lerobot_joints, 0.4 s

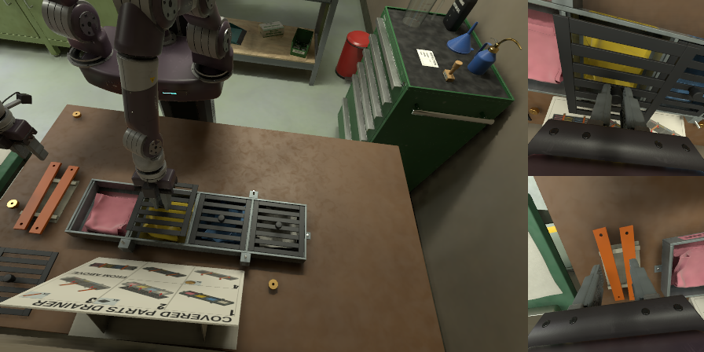R joints 17 10 43 102 0 25 -16, 368 -282 146, 0 0 -100, 1 100 0, 42. L joints -13 26 34 95 -13 13 26, 465 108 114, 20 1 -98, -1 100 0, 19. Torso joints 813. Base. Camera 776 365 812, -53 3 -85, -8 99 8
{"right_j1.pos": 16.7, "right_j2.pos": 10.0, "right_j3.pos": 42.9, "right_j4.pos": 102.3, "right_j5.pos": -0.4, "right_j6.pos": 24.7, "right_j7.pos": -16.1, "right_grip.pos": 45, "left_j1.pos": -12.8, "left_j2.pos": 26.4, "left_j3.pos": 34.2, "left_j4.pos": 95.5, "left_j5.pos": -13.0, "left_j6.pos": 12.9, "left_j7.pos": 25.5, "left_grip.pos": 20, "t1.pos": 813.4, "forward.pos": 0.0, "left.pos": 0.0, "turn_left.pos": 0.0}

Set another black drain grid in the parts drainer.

{"right_j1.pos": 16.7, "right_j2.pos": 10.0, "right_j3.pos": 42.9, "right_j4.pos": 102.3, "right_j5.pos": -0.4, "right_j6.pos": 24.6, "right_j7.pos": -16.1, "right_grip.pos": 45, "left_j1.pos": -13.1, "left_j2.pos": 28.9, "left_j3.pos": 35.8, "left_j4.pos": 93.1, "left_j5.pos": -15.3, "left_j6.pos": 11.2, "left_j7.pos": 28.2, "left_grip.pos": 12, "t1.pos": 813.4, "forward.pos": 0.0, "left.pos": 0.0, "turn_left.pos": 0.0}
